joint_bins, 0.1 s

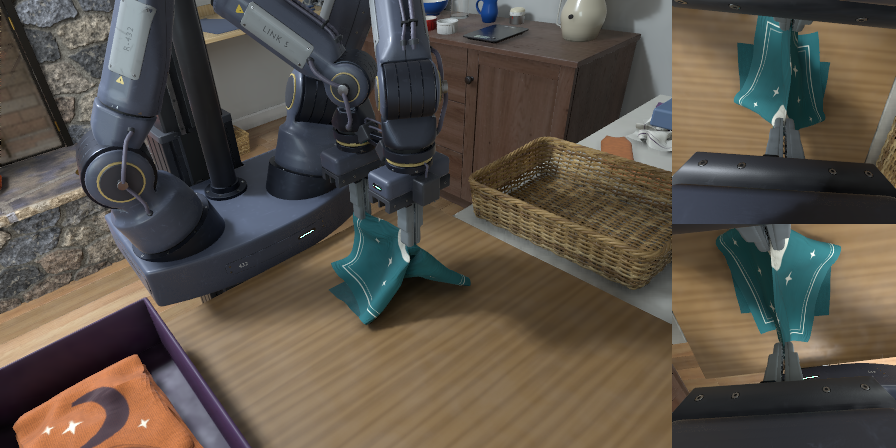R joints -80 48 -36 104 17 52 40, 303 104 115, 0 0 -100, -5 -100 0, 2. L joints -19 29 2 106 -24 55 -146, 422 100 124, 0 0 -100, 6 100 0, 2. Torso joints 461. Base. Camera 860 -319 558, -69 46 -55, 60 79 -10

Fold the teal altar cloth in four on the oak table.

127 127 127 127 127 130 129 2 128 127 128 127 128 130 128 5 128 128 128 128
